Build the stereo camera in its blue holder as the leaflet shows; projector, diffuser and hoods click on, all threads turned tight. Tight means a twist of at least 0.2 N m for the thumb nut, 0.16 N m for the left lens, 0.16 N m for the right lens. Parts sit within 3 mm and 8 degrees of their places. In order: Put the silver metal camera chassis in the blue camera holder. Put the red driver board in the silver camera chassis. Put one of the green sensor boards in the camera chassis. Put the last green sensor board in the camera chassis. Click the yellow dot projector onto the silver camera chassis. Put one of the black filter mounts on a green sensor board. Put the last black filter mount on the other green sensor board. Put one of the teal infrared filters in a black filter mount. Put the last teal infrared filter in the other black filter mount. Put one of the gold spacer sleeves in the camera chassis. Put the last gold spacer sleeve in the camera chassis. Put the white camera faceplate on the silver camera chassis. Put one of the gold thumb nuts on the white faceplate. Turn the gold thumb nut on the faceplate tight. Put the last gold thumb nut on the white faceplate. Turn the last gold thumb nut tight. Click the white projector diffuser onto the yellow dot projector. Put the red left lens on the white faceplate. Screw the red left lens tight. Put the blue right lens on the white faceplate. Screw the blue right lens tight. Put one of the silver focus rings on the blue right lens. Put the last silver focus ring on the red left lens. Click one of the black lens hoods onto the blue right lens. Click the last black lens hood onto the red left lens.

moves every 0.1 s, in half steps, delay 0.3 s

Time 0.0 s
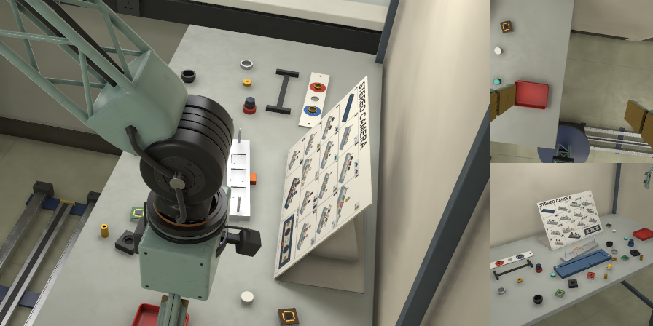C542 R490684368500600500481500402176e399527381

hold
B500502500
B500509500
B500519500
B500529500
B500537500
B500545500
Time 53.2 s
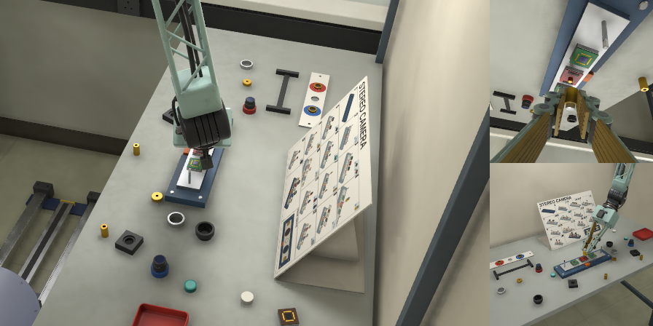C542 R489734535496568573400500494020e455563478

R500502500500500500500
hold
hold
hold
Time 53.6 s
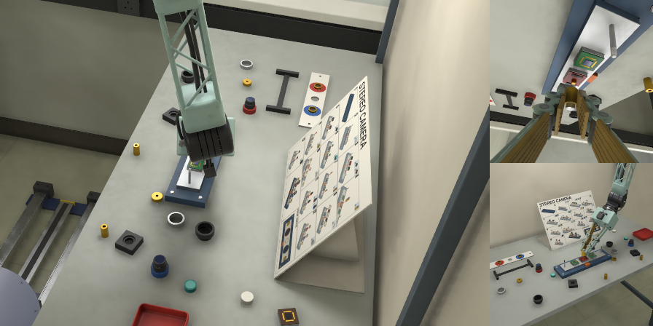C542 R490735536496564576400500494020e458568475

R500504500499500501500
R500510500
R500512500
R500512500501500501500
R499512499
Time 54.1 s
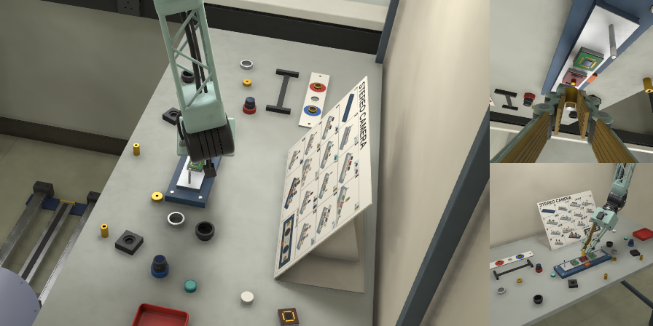C542 R490736536495564576400500494020e459568476

R500512500
R500512500
R500512500
R500512500
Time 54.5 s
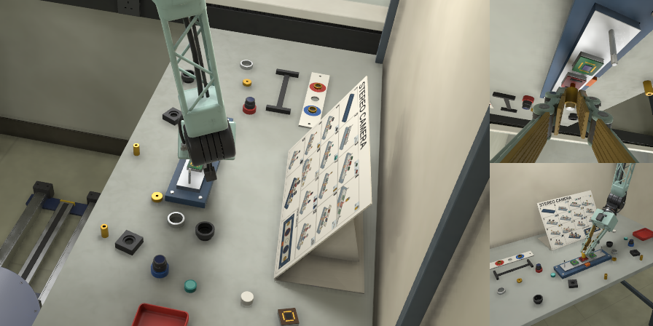C542 R490738536494564576400499494020e460571475

R500512500
R500514500
hold
hold
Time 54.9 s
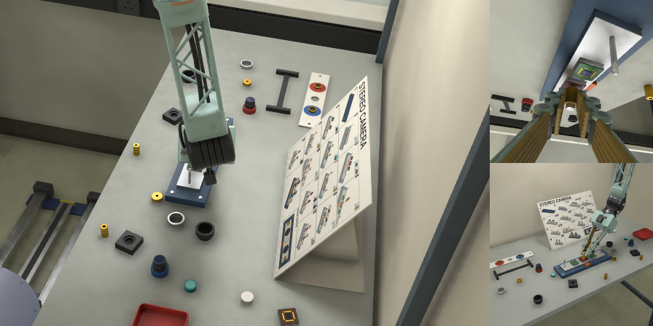C542 R490740536494564577400499494020e462573475

R500506500
R500502500494500500510
R500500500
R500500500497500500500
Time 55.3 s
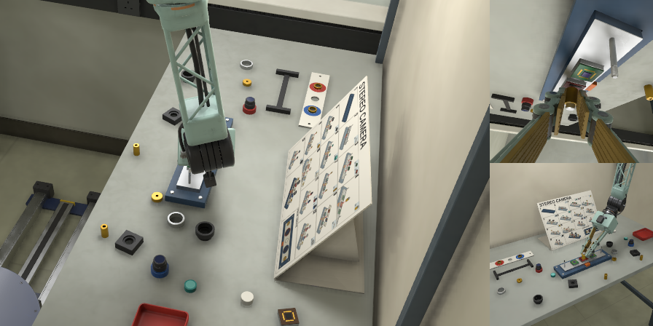C542 R490741536494563578400499494020e462574474

hold
hold
hold
R500488500
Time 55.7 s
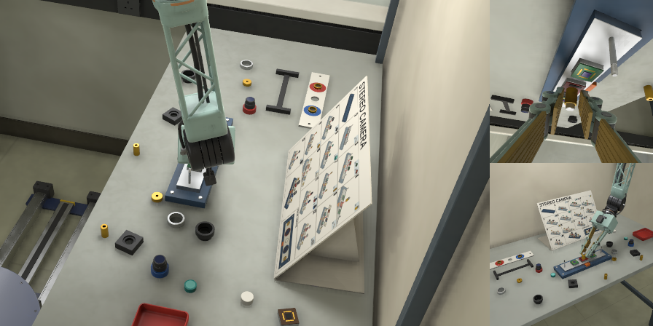C542 R490741535495564576400499494030e461573475

R500472500500500500530
R500448500499500501500
R498434504494500505500
R492438518484500512500
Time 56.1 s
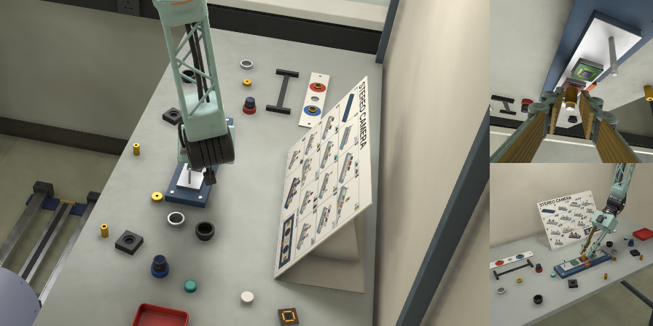C542 R490740536495564576400499494030e461572475

R486458532477500519500
R481478542471500521500
R478488544469502520500
R477492549468504518500
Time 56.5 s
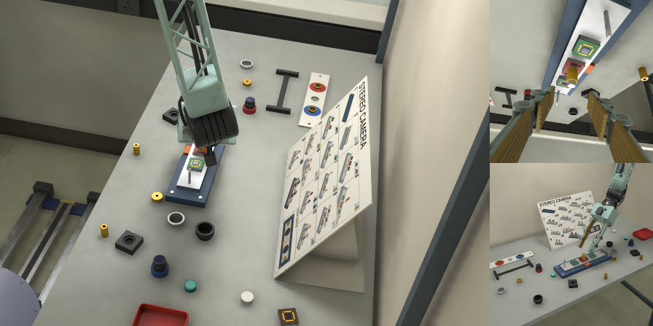C542 R489728537493568573400495495060e453560479

R478496550468506516500
R478498550466506513500
R477498551466508510500
R478498553464510506500
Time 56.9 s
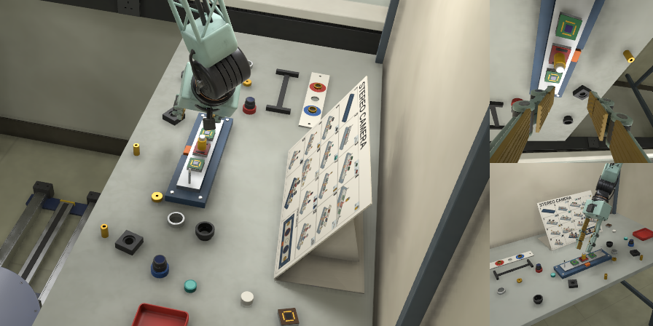C542 R485725546484580558402480500060e446551495

R477500554466512501500
R476502557466514499500
R474504557469516496500
R474508557471518495500
